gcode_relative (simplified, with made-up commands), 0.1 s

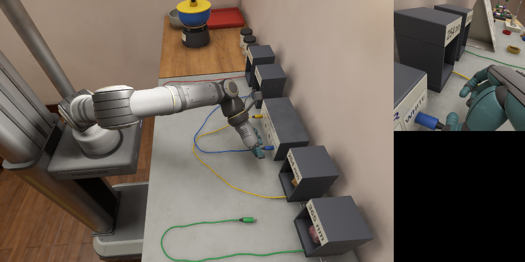R 601 -117 61, 56 -4 -83, -9 -100 -1, 17, tips 14 19 90, 14 59 91, 5 37 62. Base. Camera 409 -506 631, -1 65 -76, 100 -6 -6

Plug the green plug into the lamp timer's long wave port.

G91 G1 X-10.5 Y-19.9 Z-0.8 A-0.1 B-0.8 C0.1 S17.0
